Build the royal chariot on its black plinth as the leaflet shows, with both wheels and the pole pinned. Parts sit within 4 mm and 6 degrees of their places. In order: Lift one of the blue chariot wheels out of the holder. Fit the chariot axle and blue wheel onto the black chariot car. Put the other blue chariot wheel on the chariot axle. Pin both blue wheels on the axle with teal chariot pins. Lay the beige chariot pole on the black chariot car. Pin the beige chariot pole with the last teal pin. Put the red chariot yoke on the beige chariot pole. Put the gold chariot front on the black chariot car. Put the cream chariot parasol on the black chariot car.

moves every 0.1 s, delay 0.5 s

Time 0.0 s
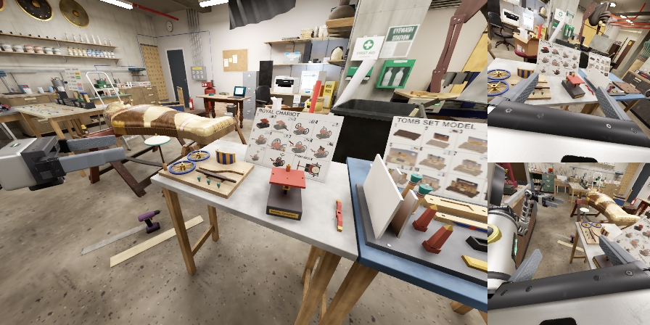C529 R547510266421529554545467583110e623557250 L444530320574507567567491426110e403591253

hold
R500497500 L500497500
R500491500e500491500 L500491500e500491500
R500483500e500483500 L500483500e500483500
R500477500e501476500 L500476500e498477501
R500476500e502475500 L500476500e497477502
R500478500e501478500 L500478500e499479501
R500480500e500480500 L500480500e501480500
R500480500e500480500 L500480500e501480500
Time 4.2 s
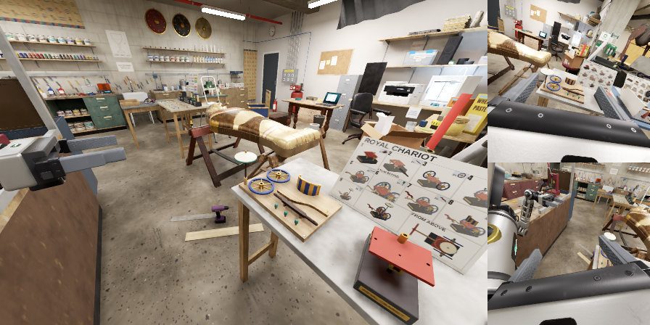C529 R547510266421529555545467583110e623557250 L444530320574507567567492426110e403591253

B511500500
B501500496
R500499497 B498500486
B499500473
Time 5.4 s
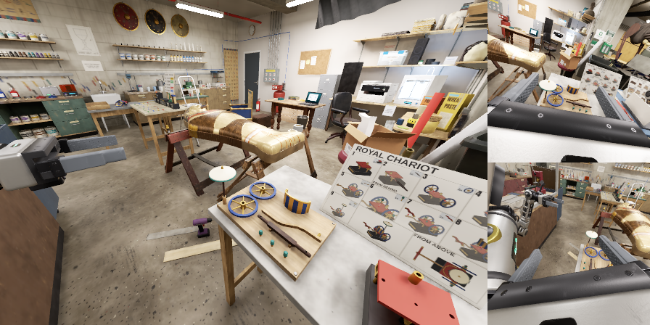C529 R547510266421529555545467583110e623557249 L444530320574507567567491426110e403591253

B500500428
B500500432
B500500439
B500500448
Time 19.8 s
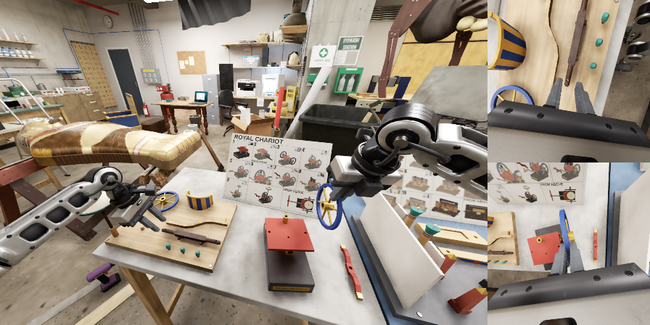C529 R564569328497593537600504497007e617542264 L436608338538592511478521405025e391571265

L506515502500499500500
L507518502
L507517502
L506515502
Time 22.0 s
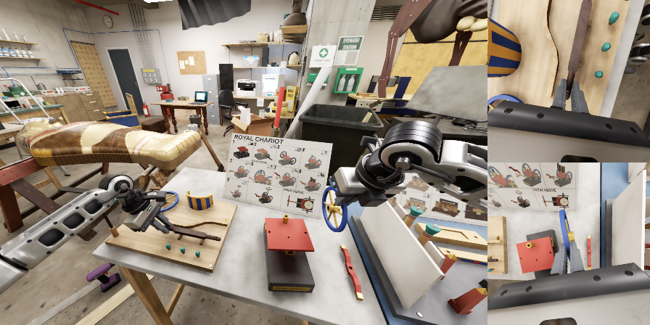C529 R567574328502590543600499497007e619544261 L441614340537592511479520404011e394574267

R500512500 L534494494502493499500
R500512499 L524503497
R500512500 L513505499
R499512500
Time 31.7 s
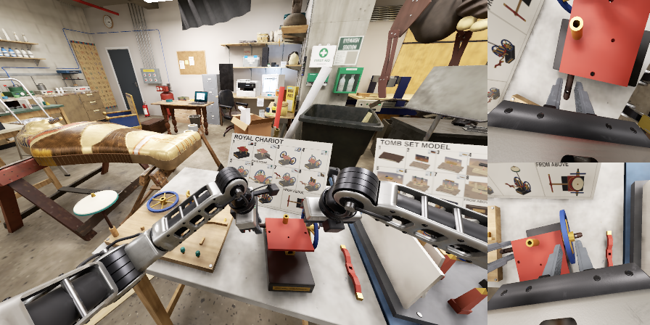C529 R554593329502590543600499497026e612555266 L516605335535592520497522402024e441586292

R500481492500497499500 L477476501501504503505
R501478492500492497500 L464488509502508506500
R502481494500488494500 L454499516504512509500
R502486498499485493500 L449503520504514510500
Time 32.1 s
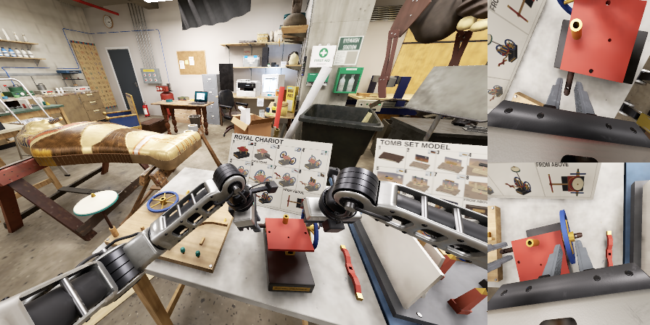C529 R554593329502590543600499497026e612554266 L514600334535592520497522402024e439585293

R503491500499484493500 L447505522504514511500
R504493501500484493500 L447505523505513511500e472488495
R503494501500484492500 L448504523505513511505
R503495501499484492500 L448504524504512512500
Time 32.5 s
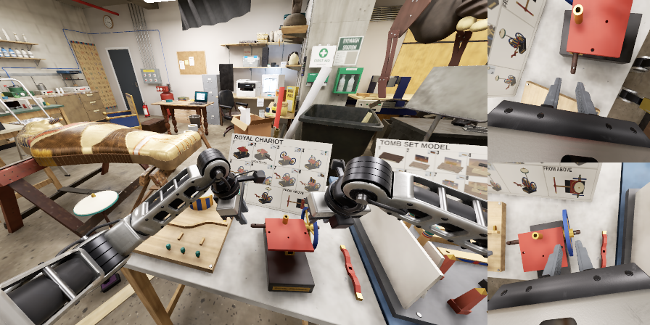C529 R554585326501590543600496505026e614551266 L502594336530593519487524404029e432579295

R503497501499483492500 L448503525504512512500
R503499501499483493500 L449504525504512513500
R503500501500484493500 L450504525505512513500
R503501501500484492500e503492498 L451505524504512513500
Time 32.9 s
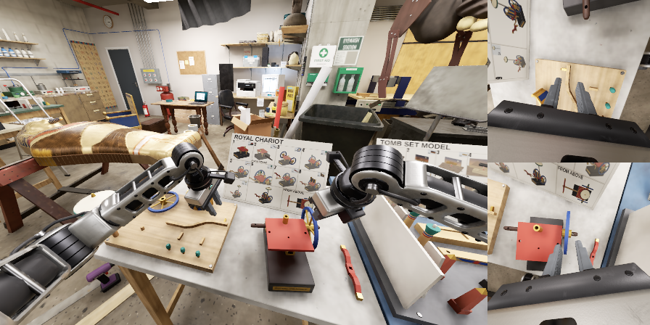C529 R555581325501590543595485529026e615547265 L479596346519596521464527411031e418573293

R503502501499484492500 L453507523504512514504
R503502501499484493500 L455509522504512514500
R503504501500484493500 L458510520503512514500
R503505501500484492500 L461511519503512514500
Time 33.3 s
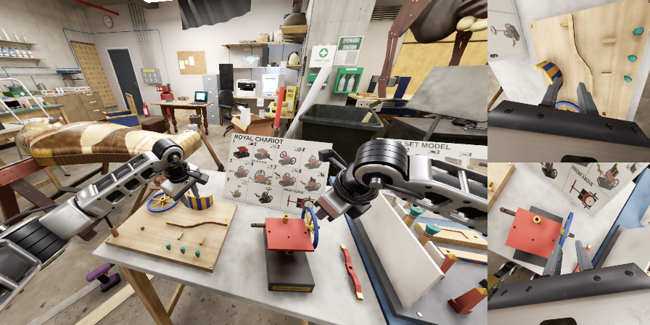C529 R557579326501591542582475552026e616545265 L456597356505597524443523421034e409566291

R503505501499483492500 L466511516503511513500
R503506501499483493500 L472509513502509511500
R503508501500484493500 L482506508501506507500
R503509501500484493500 L492503503501502503500
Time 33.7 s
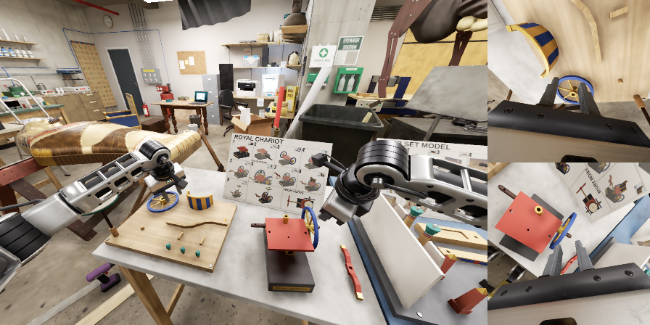C529 R558580326501591542564467570026e617543264 L436601366490595530426513434038e404562290

R503510501499484493500
R503511500499484492500 L501500500
R503510500500485493500
R502509501500488494500
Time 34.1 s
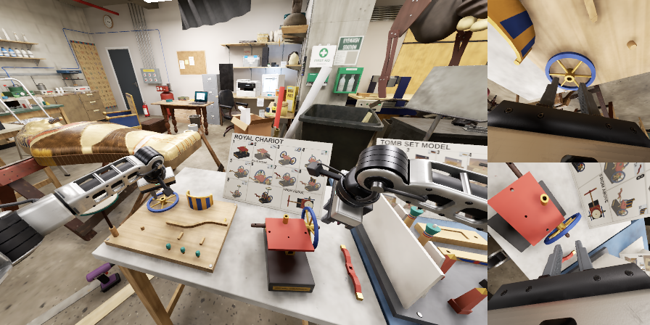C529 R559583327501591541540462583026e618542263 L422605373479591535416501446038e402560289

R502506501500492496500
hold
R500501500
hold
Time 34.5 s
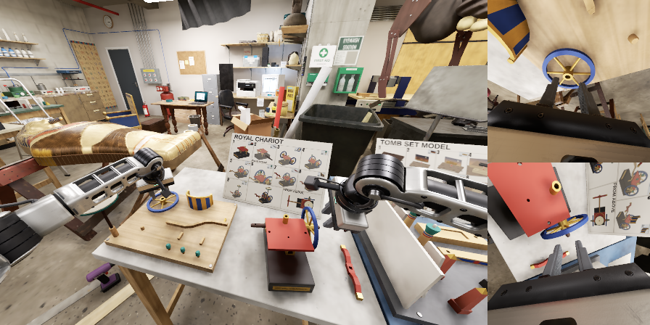C529 R561588327501591541511459591026e619543262 L421606373478591536415500447038e402560288

hold
R500506503499500500500 L498507503
R500513506 L496514507
R500520509499500500500 L496517508500501501500e507509501
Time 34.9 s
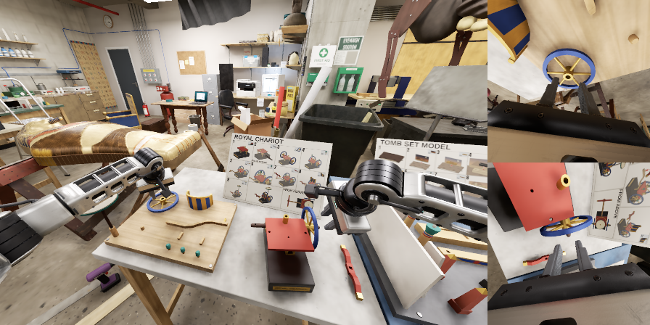C529 R561589327501591541503459591026e619543262 L421605373478591536415500447038e402560289

R501522510498500500500 L496516507
R501520509 L497514506
R500517508 L497512504
R500515506 L498508502
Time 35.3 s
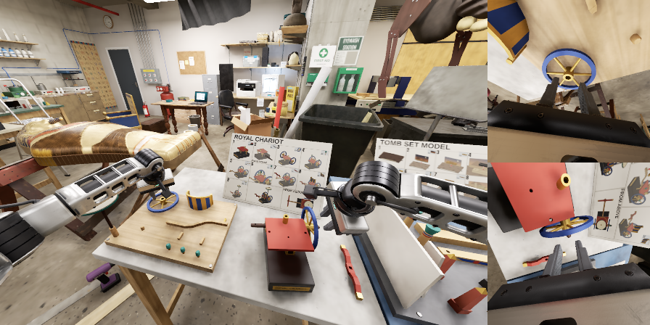C529 R561591328501591541503459591026e618544262 L421607374478591536415500447038e402560289

R500512505
R500507503
hold
hold
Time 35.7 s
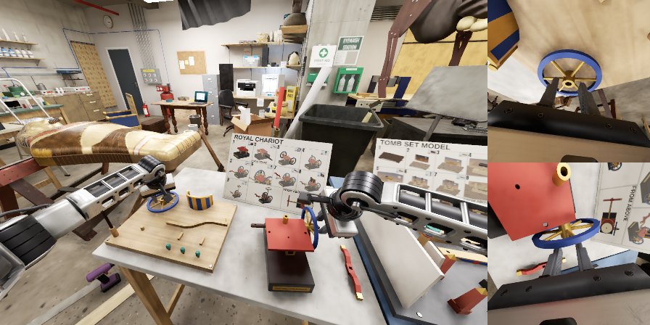C529 R561600332501592539503461592026e616548264 L419614377477591536415499447038e405563290

R500500500500500500474 L500500500500500500462
hold
hold
hold
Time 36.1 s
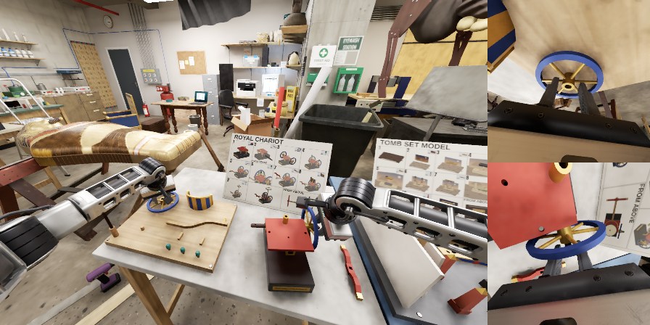C529 R561605334501592539503461592026e615550265 L419616377477590536415499448038e405564290

hold
hold
L500491500
L501482498500499499500
L503477489499498497500
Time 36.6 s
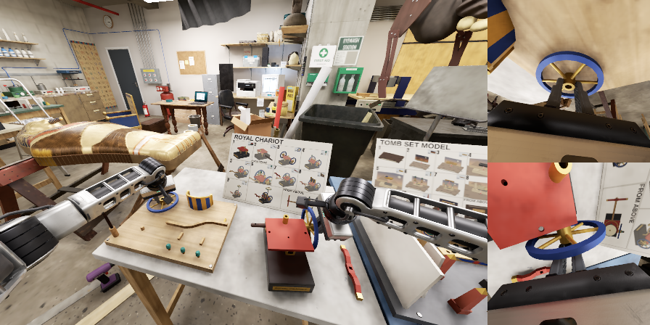C529 R561605334501592539503461592011e615550265 L419616377477590536415499447023e405564290

L507478478497497494500
L510481465495496489500
L513485455494495486500
L515486451493494485500
L516487452492493485500
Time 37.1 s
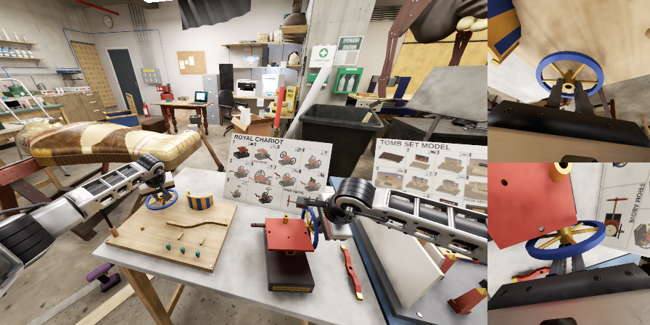C529 R561605334501592539503461592011e615550265 L419611376478591536415500447023e405563290

L517489457492493485500
L519490463492493485500
L521492470492493485500
L523493475492493485500
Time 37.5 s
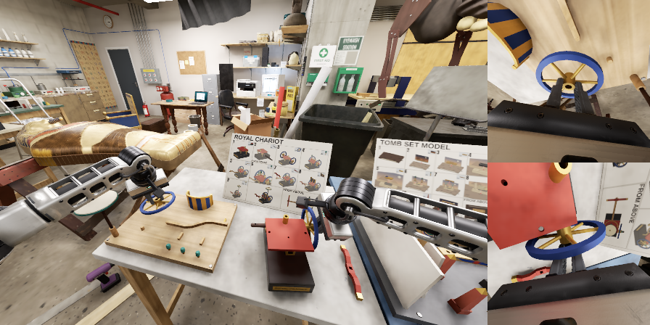C529 R561605334501592539503461592011e615550265 L424603360491595529420510441023e396559283

L524495480491493485500
L525496485491493486500
L526497491491493486500
L527498494491493486500
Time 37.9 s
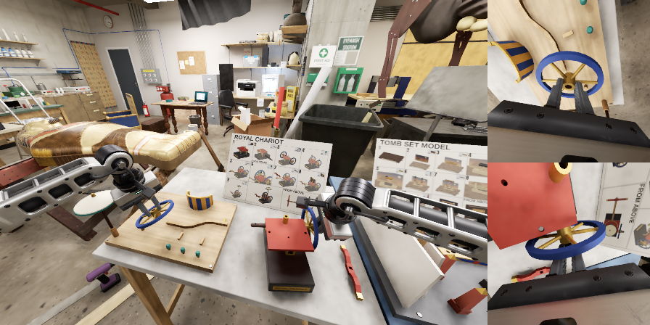C529 R561605334501592539503461592011e615550265 L432598343510598518430520431023e388554273

L527499496491493486500
L528499498491493486500
L529500499491493486500
L529500499491493486500
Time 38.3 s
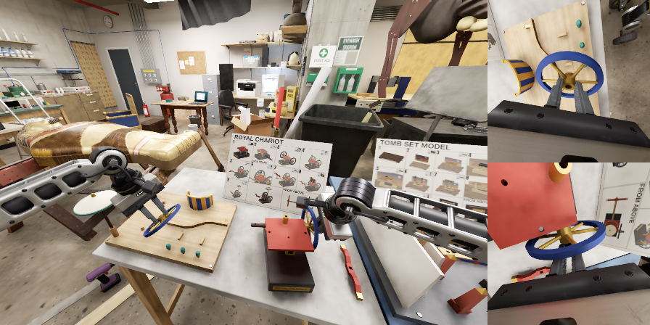C529 R561605334501592539503461592011e615550265 L442596335530595508443525422023e386553271

L530501499491492486500
L531502500491492486500
L532503501491493486500
L532504502492493487500
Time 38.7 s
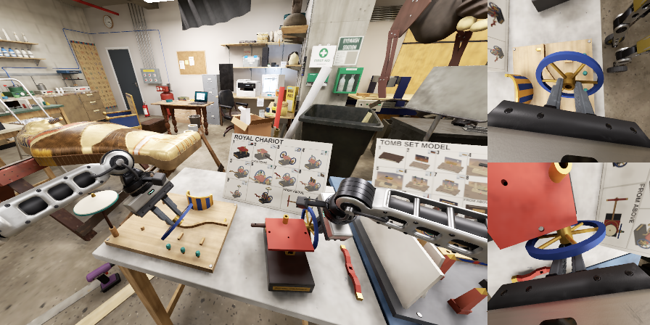C529 R561605334501592539503461592011e615550265 L454595333549587500457524413023e389558273

L534505502491493487500
L535505502491492487500
L535506502491492487500
L535507502491492487500
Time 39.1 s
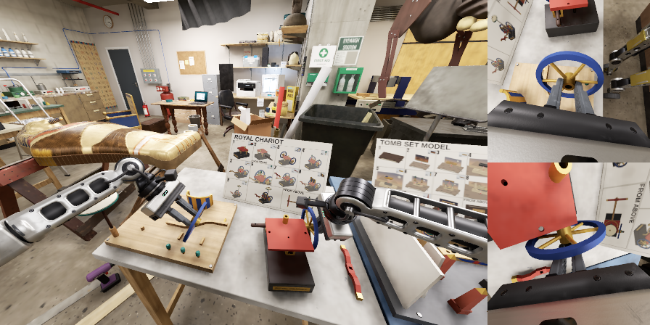C529 R561605334501592539503461592011e615550265 L468596333566575495472519406023e393564275

L536508503492493487500
L535509502493494489500
L529509501496496493500
L522509500498498497500
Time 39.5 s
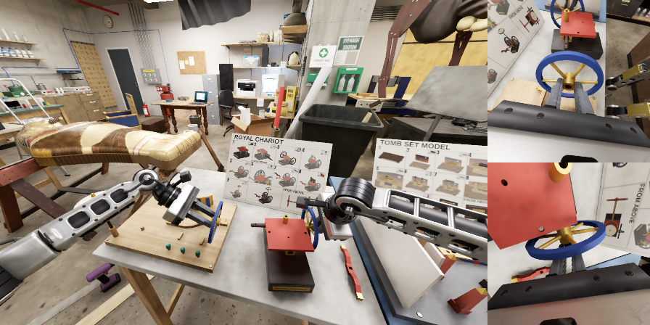C529 R561605334501592539503461592011e615550265 L483598334580559494486510401023e399572277

L512506499
hold
hold
L499500500
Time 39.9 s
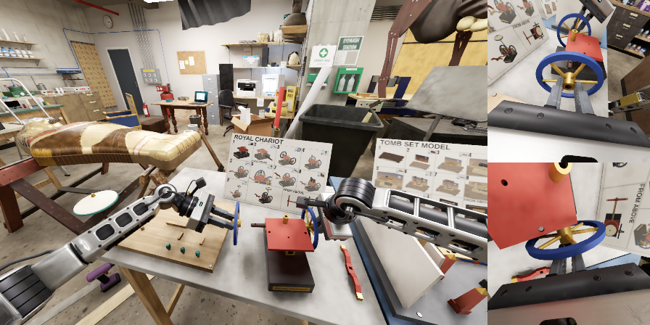C529 R561605334501592539503461592011e615550265 L498601335590543496496500400023e407581278

hold
hold
L501500501
L503499501501501501500
L505499500
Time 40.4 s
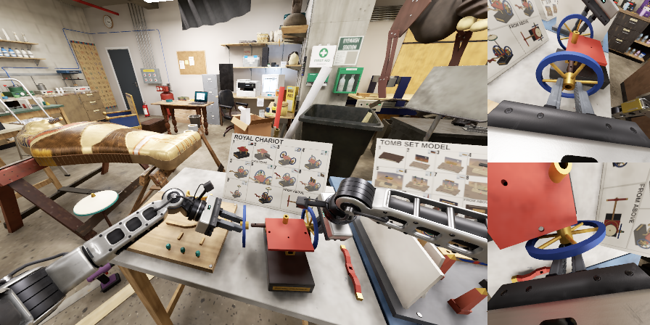C529 R561605334501592539503461592011e615550265 L503603335591542497497499400023e411584278

L506499500
L506499500
L505500500
L505500499
L506500500
L506500500
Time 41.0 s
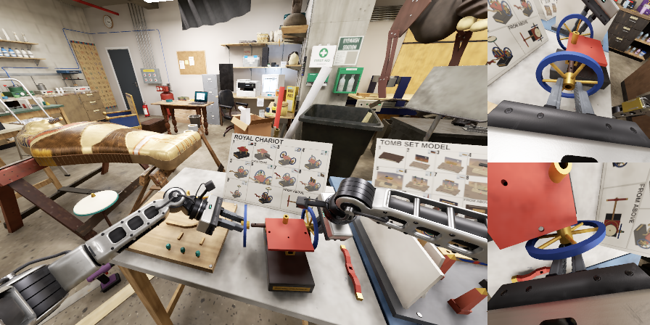C529 R561605334501592539503461592011e615550265 L504603335590543496496499400023e411584279

L505500500
L505500500
L505500500
L505500500
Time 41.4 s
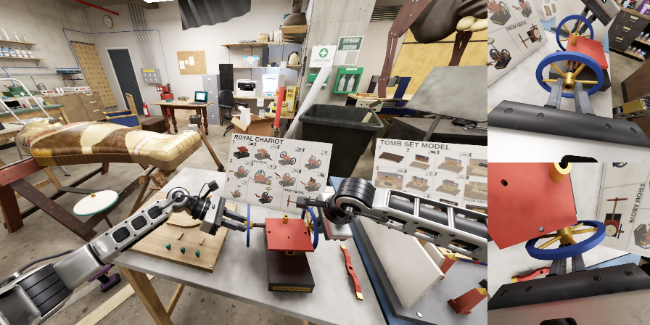C529 R561605334501592539503461592011e615550265 L506603335590543496496500400023e413584280

L506500499
L506500499
L506500500
L505500500
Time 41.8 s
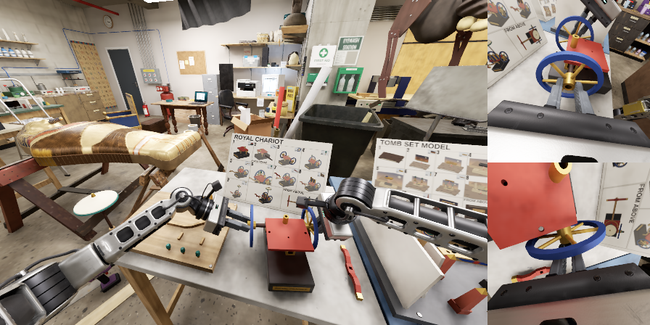C529 R561605334501592539503461592011e615550265 L509603335590543496496500400023e415584281

L505500500
L505500500
L506500500
L506500500
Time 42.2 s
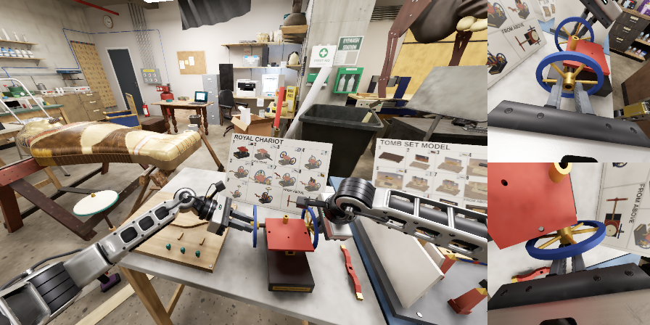C529 R561605334501592539503461592011e615550265 L511603335590543496496500400023e416585281

L505500500
L504500500
hold
hold
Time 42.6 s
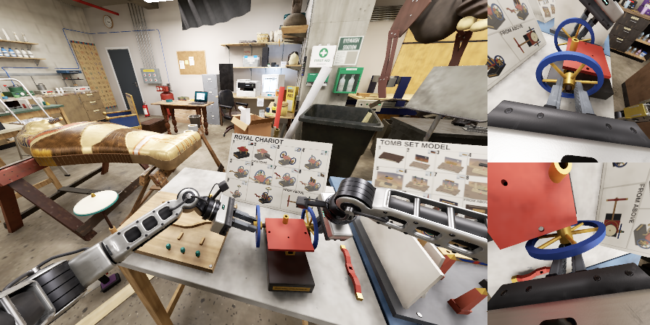C529 R561605334501592539503461592011e615550265 L513603335590543496496500400023e417585282

hold
L500500500500500500515
hold
hold
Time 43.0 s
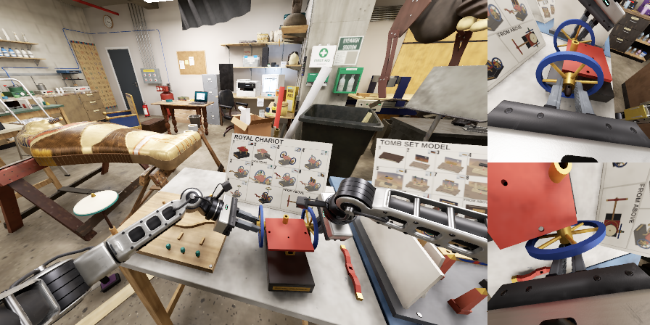C529 R561605334501592539503461592011e615550265 L516603335590543496496500400023e419585283

hold
R500500500500500500518
hold
hold
hold
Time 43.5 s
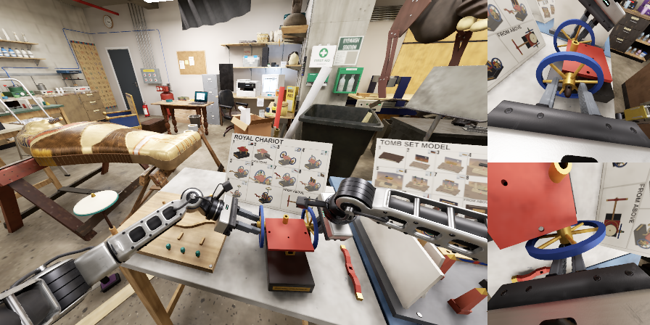C529 R561605334501592539503461592011e615550265 L516603335590543496496500400038e419585283

L495498500
L487494500
R500495498 L478490501e487497494
R500488495 L472488500
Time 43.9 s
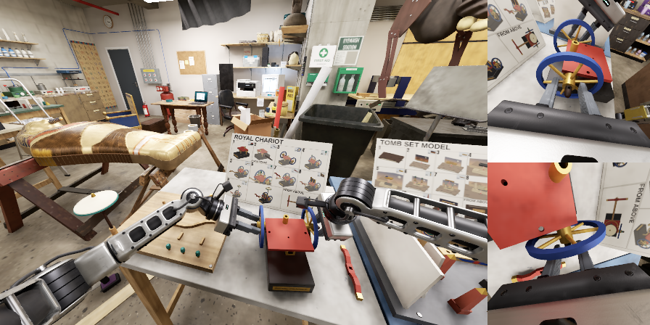C529 R561605334501592539503461592029e615550265 L516603335590543496496500400038e419585283

R500480491 L465490499500498504496
R499474488 L458495496499495509500
R499470487 L451501493499494512500
R498469487 L446505491499493514500
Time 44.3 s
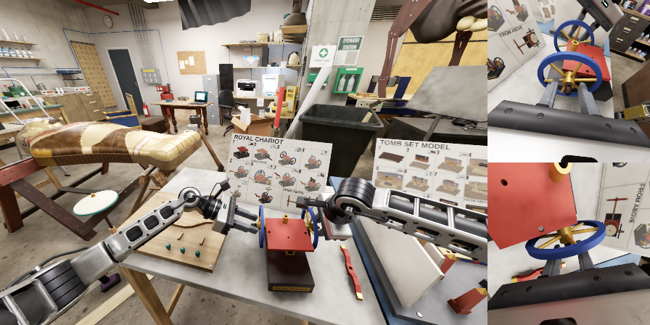C529 R561605334501592539503461592029e615550265 L513602335590543497496500400038e417585282

R488474487499502502500 L444507492498493514494
R472482488498506504500 L444508492498493514500
R459491489497509505500 L444510492499493513500
R451495491496510505500e471497530 L444512492499494512500
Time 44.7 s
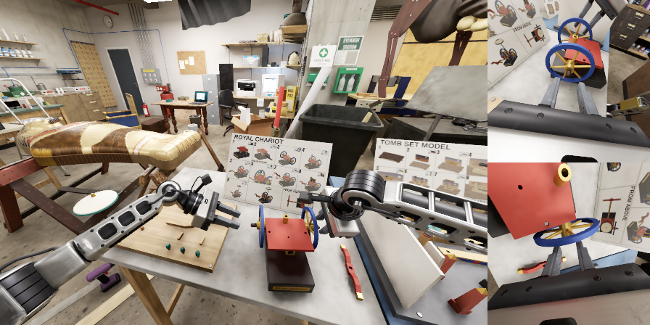C529 R561597331501592539503461592029e617546264 L498598334587549500500499400034e406580278

R448498492496511506500 L445513491499495511500
R447501493496511506500 L446514491499495511500
R447503495496511506500 L453513492499495509500
R448504497496511506500 L466510494499496506500
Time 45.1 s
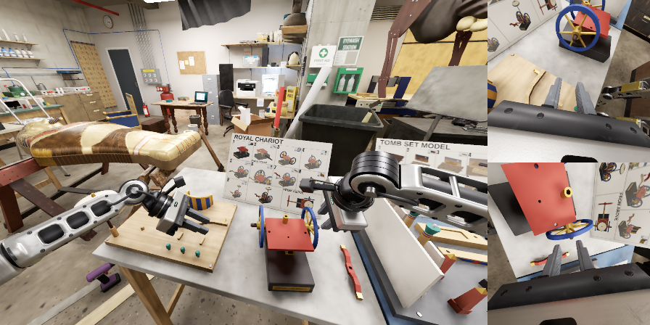C529 R555586325500593538508462592029e616542266 L474601331575566507512498401028e390566268

R448506499496511507500 L480506497499498504500
R447508500497510507500 L492502499
R448510500497511506500
R449513500496512507500
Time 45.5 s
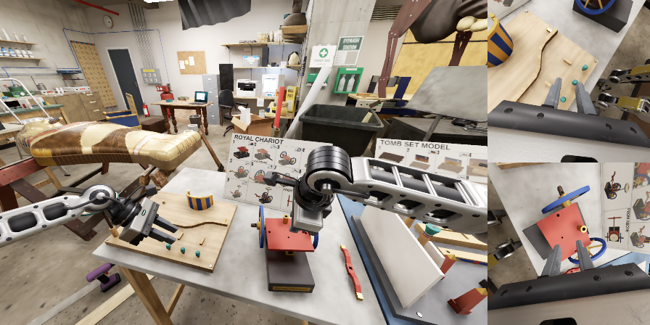C529 R533584321498595532525469592029e601543278 L450607326561578513521499402028e380548259

R450518499496512507500
R452522499496512507500
R455526498496512508500
R459530498496513508500
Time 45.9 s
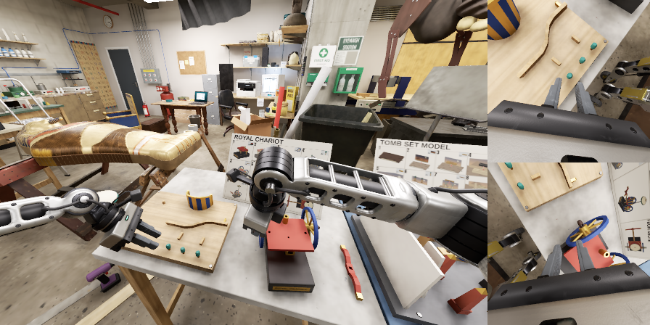C529 R510587320494596527543478588029e582545287 L440609325556582514524500403028e379539257

R466529498497511507500
R476523498498508505500
R486514499499505503500
hold
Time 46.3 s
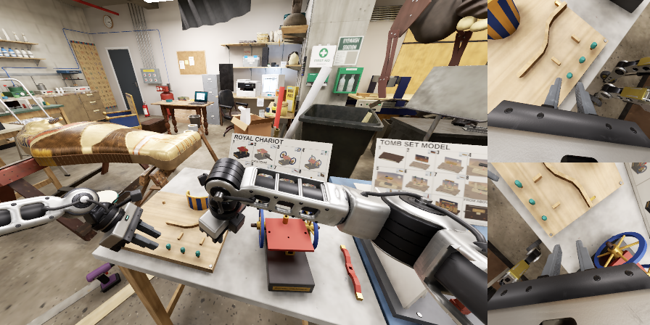C529 R488595319489597522560488579029e563551290 L440609325556582514524500403028e379539257

hold
hold
R500500500
R500502500 L501501500
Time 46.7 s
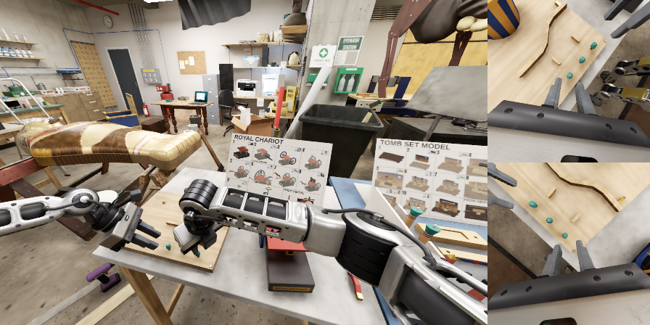C529 R473606318484597519573499568029e551558288 L440609325556582514524500403028e379539257

R499509502 L505507500
R498516503500500501500 L509513501
R496518504 L510516502
R497518504 L510515502
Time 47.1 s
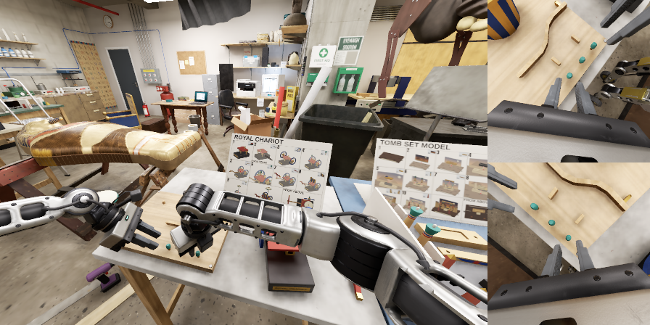C529 R472608318483597519574500567029e550558287 L440609325556582514524500403028e379539257

R497516503 L509513502
R498513503 L507512501
R499508502 L504507501
hold
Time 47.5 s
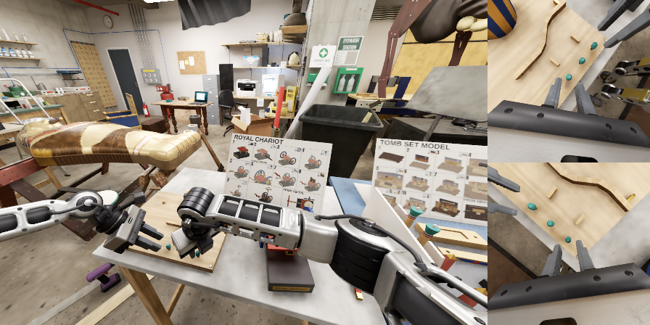C529 R471612319482597519574500567029e549561286 L442613325556582513524500403028e379546257

hold
R500500499500500500471 L500500500500500500472
hold
R500500500
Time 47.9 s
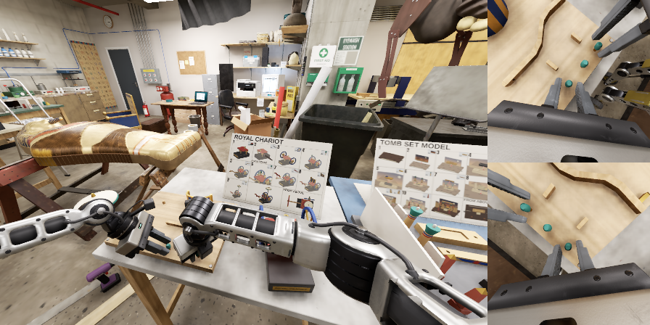C529 R470618320482596519574500567029e548563285 L446618326556582514524500403028e381552258

hold
hold
hold
R500491500 L500492500
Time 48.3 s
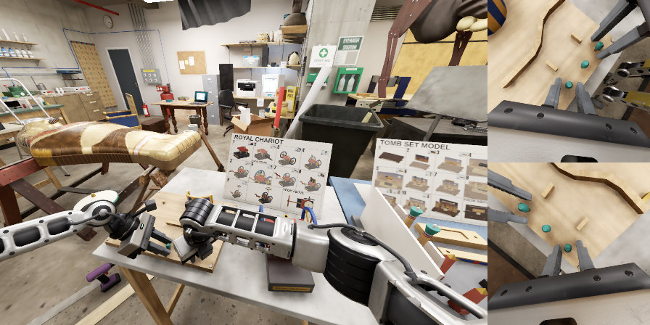C529 R470619320482596519574500567017e547563285 L446619326556582514524500403026e381553258

R500482500 L501484500
R503475500 L503478500500501500500
R508471501500498500500 L509477501499502500500
R521469501500493500500 L523481504498504500500
R533468502500488500500 L537488507496507500500
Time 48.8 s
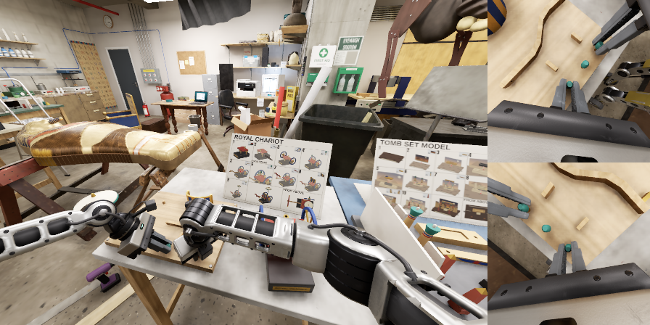C529 R470619320482597519574500567011e547563285 L446619326556582514524500403011e381553258

R540468502500486500500 L546492509496508500500
R543468502500485500500e542491500 L548492510497508501500
R544469502500485500500 L548490509498507501500
R545470502499486500500 L548487508498506500500
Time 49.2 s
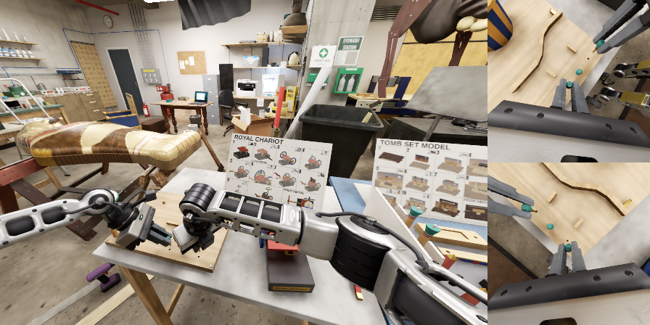C529 R472607321481596519572500569011e550558287 L449609326556582512522499403011e381549259

R547473503499487499500 L547485507499506499500
R549476503499488498500 L547483507500505499500
R550479504498490498500 L546481506502504499500
R551481505498491497500 L545480505503504499500
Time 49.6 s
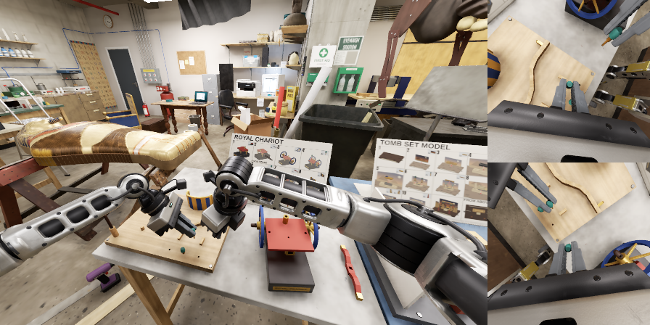C529 R490593321477596516556500583011e567553289 L469605330556583501511494401011e391566271

R552483505498491497500 L543482503504504500500
R553485505497492497500 L540487502504503500500
R553487506497492497500 L532497501
R552491507498491497500 L522504500
